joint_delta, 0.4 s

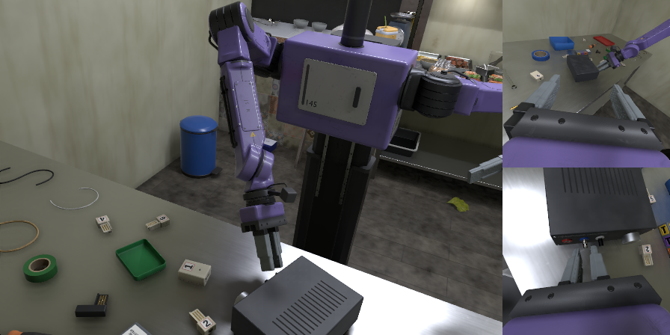R joints 122 -3 30 91 142 1 -30, 583 55 53, 42 49 -77, 91 -27 32, 19. L joints 92 130 89 126 -9 -59 124, 383 403 258, 69 -66 -30, -69 -72 3, 94. Torso joints 753. Base. Camera 1171 274 645, -78 -38 -51, -47 88 7

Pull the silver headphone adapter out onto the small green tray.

R476480501464498505505500 L500500500500500500500500 B500500500
